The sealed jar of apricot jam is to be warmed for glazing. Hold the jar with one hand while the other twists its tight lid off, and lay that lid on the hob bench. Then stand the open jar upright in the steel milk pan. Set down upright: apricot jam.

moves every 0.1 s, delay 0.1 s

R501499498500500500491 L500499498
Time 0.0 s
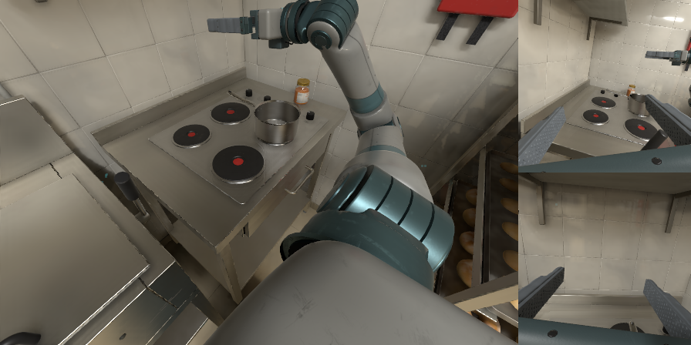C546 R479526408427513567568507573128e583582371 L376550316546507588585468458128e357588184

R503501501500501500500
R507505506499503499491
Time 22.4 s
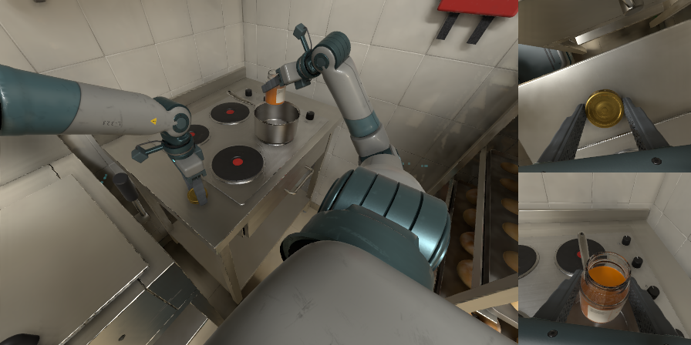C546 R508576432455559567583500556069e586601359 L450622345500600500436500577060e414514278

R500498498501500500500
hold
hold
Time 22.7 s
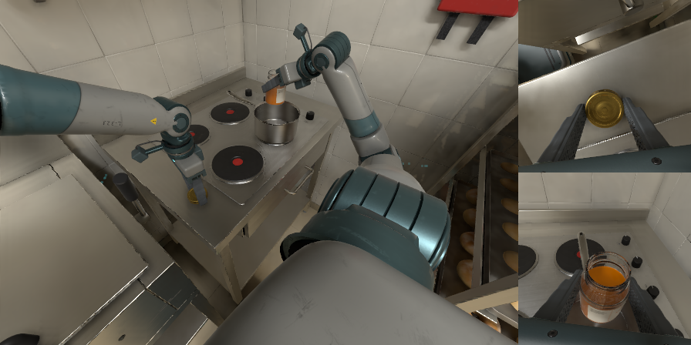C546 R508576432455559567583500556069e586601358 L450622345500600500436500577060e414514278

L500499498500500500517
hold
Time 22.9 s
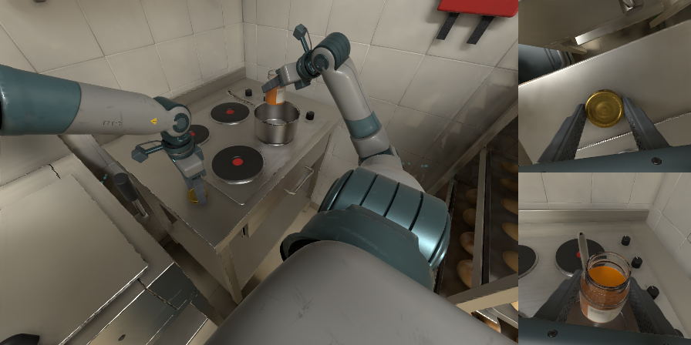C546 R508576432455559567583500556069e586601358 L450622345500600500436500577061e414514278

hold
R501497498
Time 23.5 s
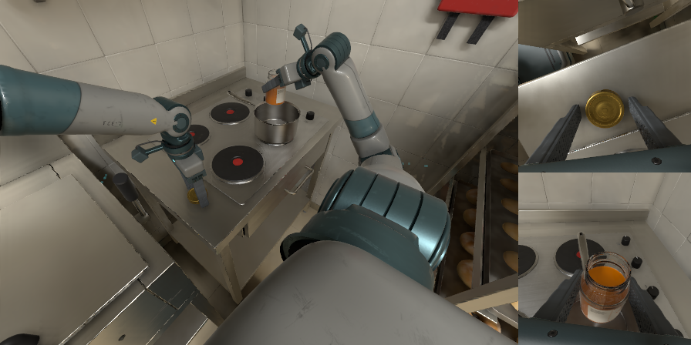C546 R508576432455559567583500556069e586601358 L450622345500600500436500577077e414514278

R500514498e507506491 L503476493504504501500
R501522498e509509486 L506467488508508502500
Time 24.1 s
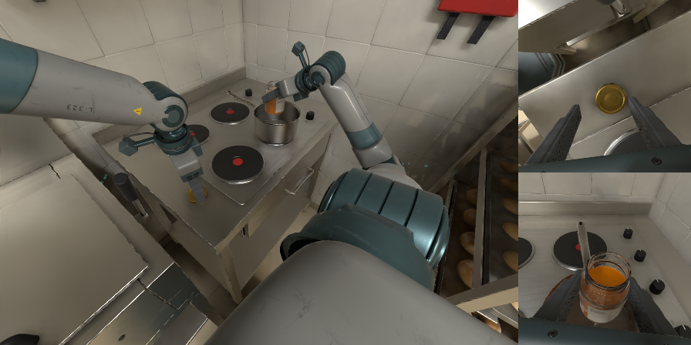C546 R508589432455558567583500556069e591607350 L453606339496599515448485584077e414493267

R501534498e518502480 L513455475515516505500
R501528498e515500484 L513456475516517505500e521446459
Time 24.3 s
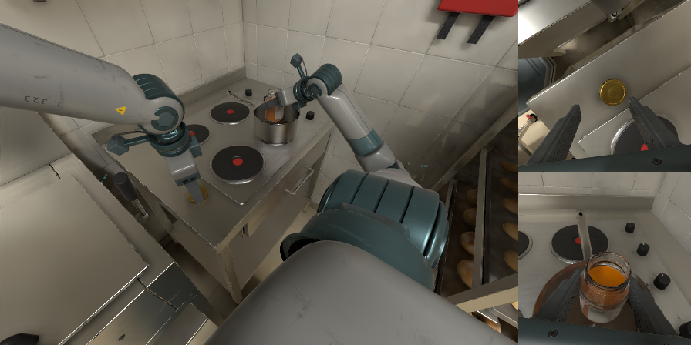C546 R508597432455558567583500556069e594608346 L455599335495597525457476587077e416484260

R501522498e513498489 L513457475515516505500e541439454
R501515498e511494493 L513458476515516505500e561436450
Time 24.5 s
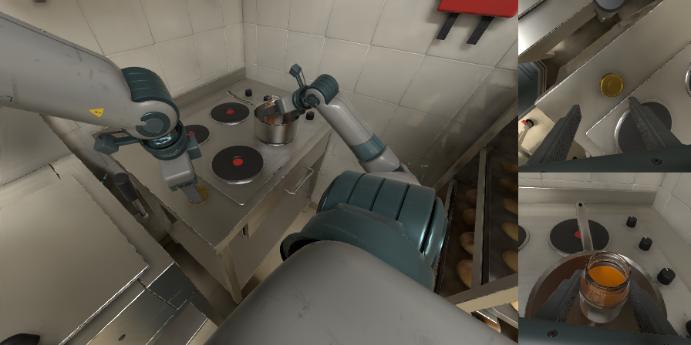C546 R508602432455558567583500556069e597608344 L457591331495594535466466588077e422473252

R501509498e509494496 L511463479512514504500e566446454
R501505498 L509472483509510503500e557462463
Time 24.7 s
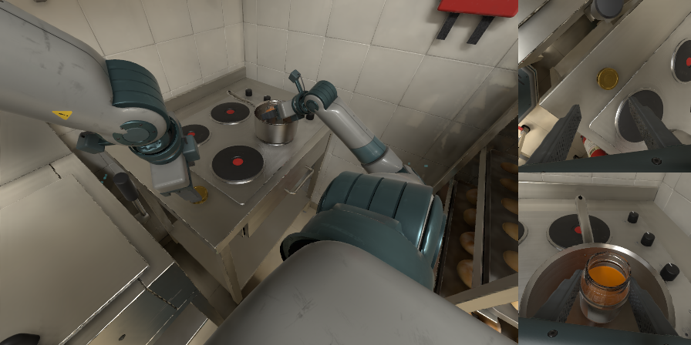C546 R508605432455559567583500556069e598607343 L460584328496590543476457587077e435462243

L505482489506506502500e538479477
L502491494e518491489
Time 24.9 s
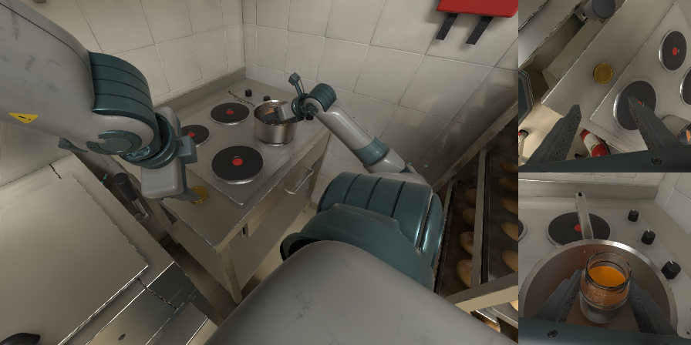C546 R508606433454558567583500556069e598607343 L461580325496588548482452586077e443457238

hold
L500499498500501500500
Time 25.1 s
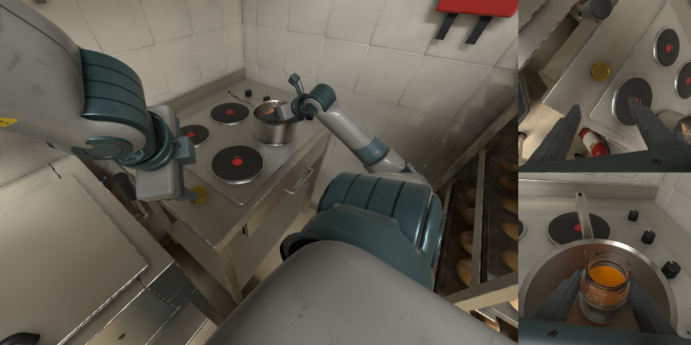C546 R508606433455559567583500556069e598607343 L461578325497587550483450585077e445456237

hold
hold
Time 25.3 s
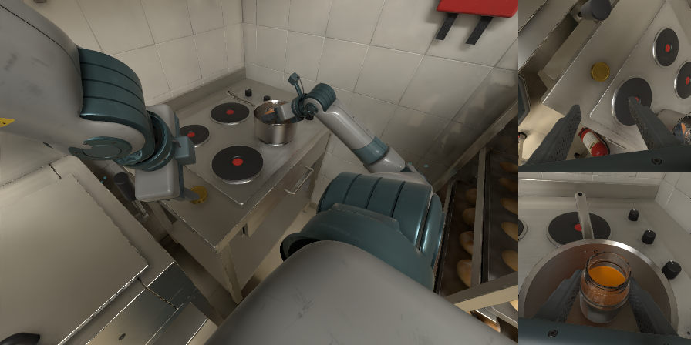C546 R508606433455559567583500556069e599607343 L461578325497587550484451585077e444456237

R500498498
hold
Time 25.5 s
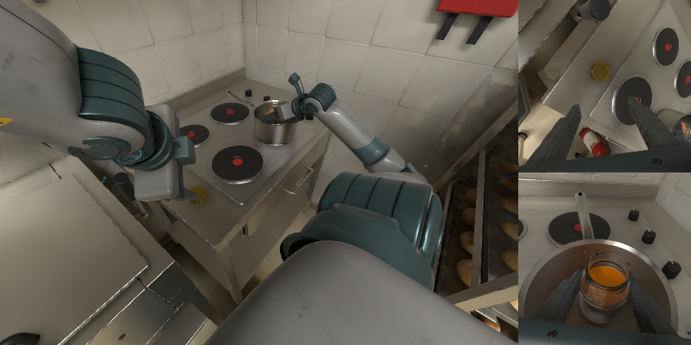C546 R508606432455559567583500556069e599607343 L461578325497587550484451586077e444456237

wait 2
R500498499500500500511
hold
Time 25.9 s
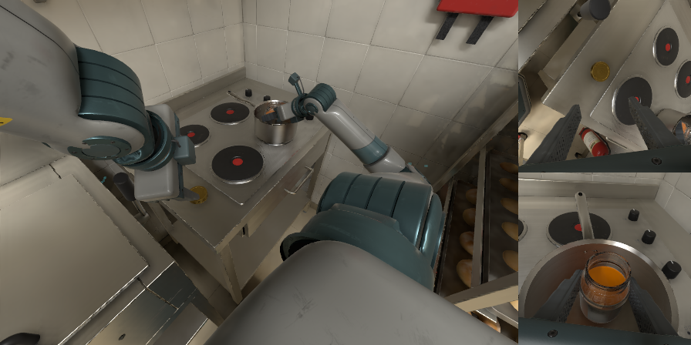C546 R508606432455559567583500556075e599607343 L461578325497587550484451586077e444456237

hold
R500499499
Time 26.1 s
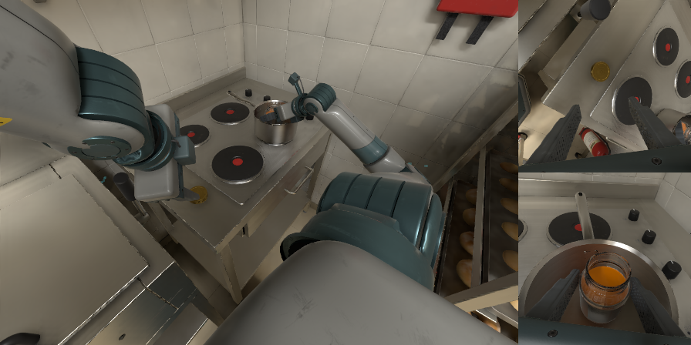C546 R508606433455559567583500556080e599606343 L461578325497587550484451585077e444456237

R500500498
R501495497
R503488495
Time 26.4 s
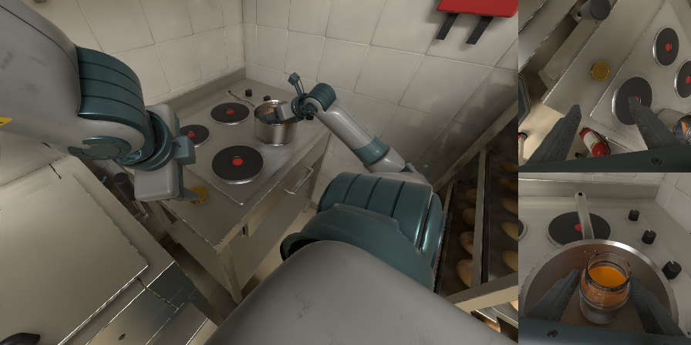C546 R508606432455559567583500556080e599607343 L461578325497587550484451585077e444456237

R506475491
R508464486
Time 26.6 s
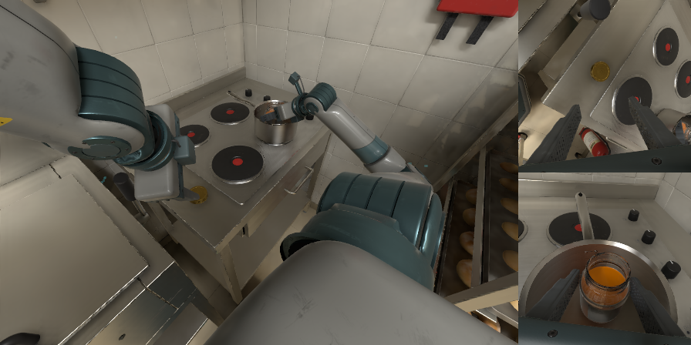C546 R509604432455559567583500556080e599605343 L461578325497587550484451586077e444456237

R511453481
R514445476e505483509
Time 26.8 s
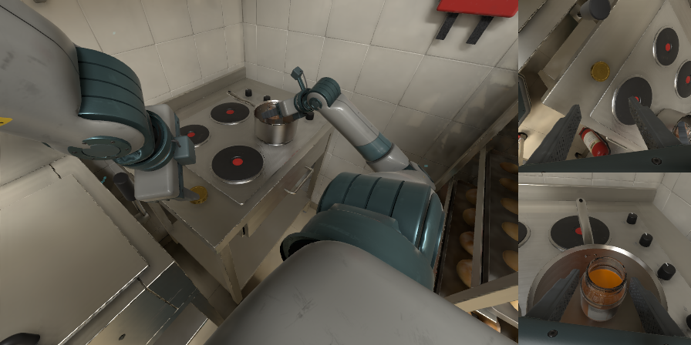C546 R510597429455559567583500556080e600602345 L461578325497587549484451586077e444456237

R517441473e503482511
R518440472
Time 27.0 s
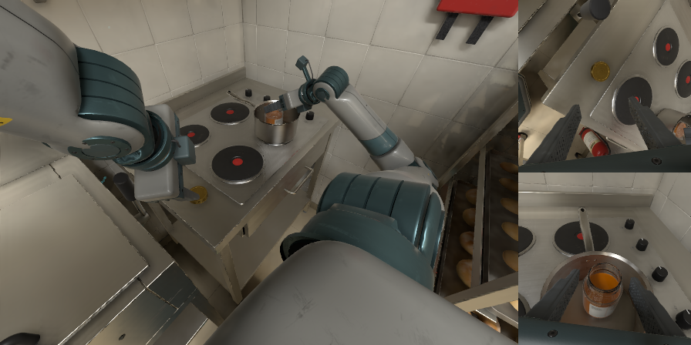C546 R512591427455559567583500556080e601601345 L461578325497587549484451586077e444456237

R515449476
R511461481
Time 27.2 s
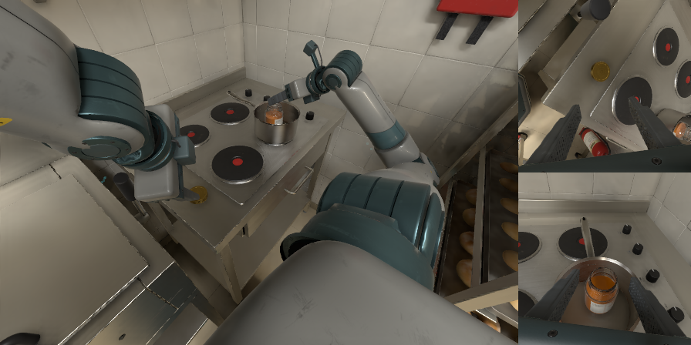C546 R516578421455558567583500556080e601596349 L461578325497587549484451586077e444456237

R507476488
hold
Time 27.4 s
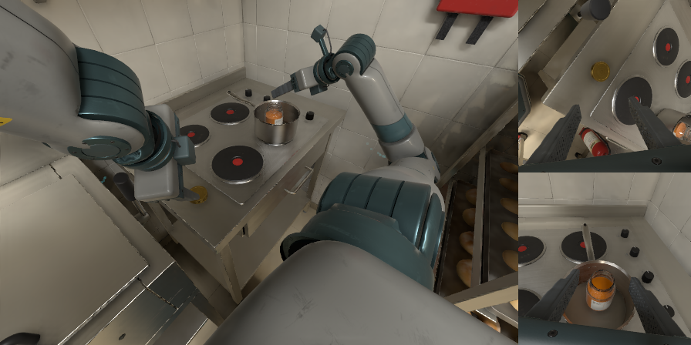C546 R518572418455559567583500556080e601594350 L461578325497587550484451586077e444456237

hold
hold
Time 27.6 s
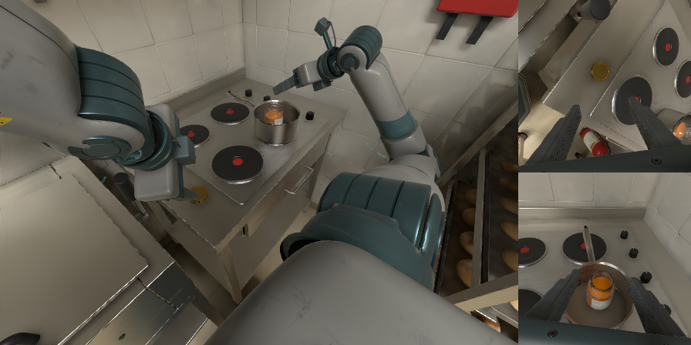C546 R518570417455559567583500556080e601593350 L461578325497587550484451585077e444456237

hold
hold
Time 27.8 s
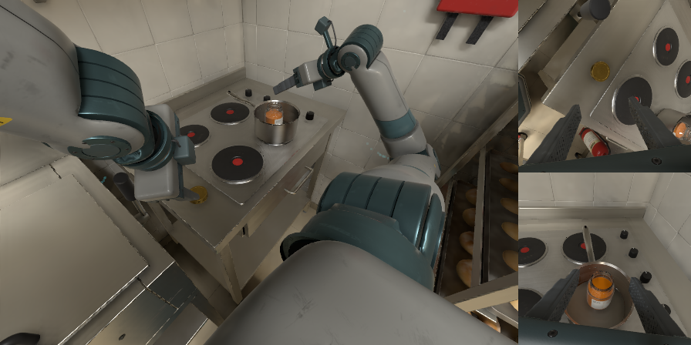C546 R518570417455559567583500556080e601593350 L461578325497587550484451586077e444456237

hold
hold
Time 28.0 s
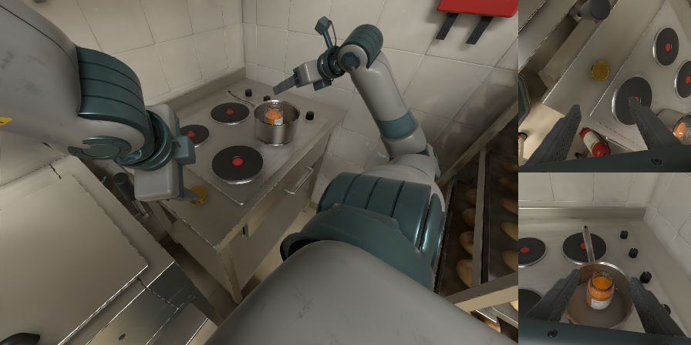C546 R518570417455559567583500556080e601593350 L461578325497587550484451585077e444456237

hold
hold
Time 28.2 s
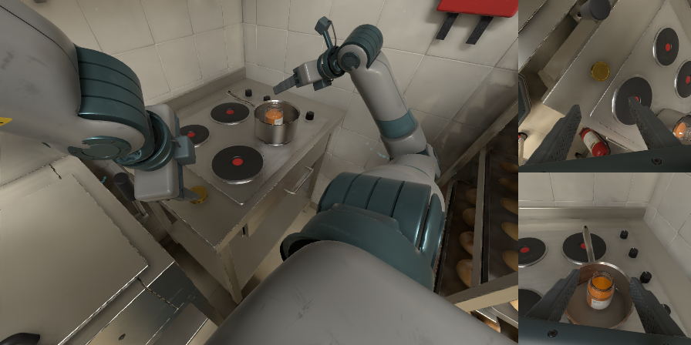C546 R518570417455559567583500556080e601593350 L461578325497587550484451585077e444456237

hold
hold
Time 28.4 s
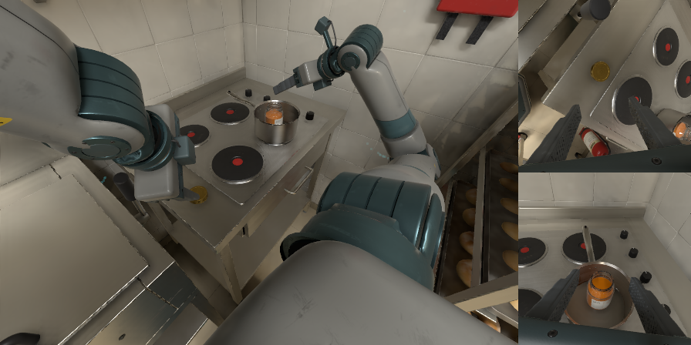C546 R518570417455559567583500556080e601593350 L461578325497587550484451586077e444456237

done
